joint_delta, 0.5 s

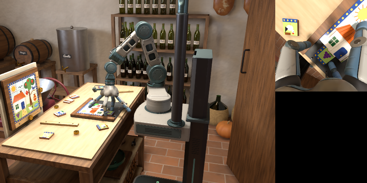R joints 74 -95 10 134 -12 31 118, 358 8 867, 0 19 -98, 1 -98 -19, 85, tips 0 -55 158, 124 0 138, 0 49 158, -124 0 138. Torso joints 570. Base. Camera -164 1301 1510, 24 -91 -35, -97 -26 0

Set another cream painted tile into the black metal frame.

R465479505492502491556493t500506500i500500499m500499499r499500499
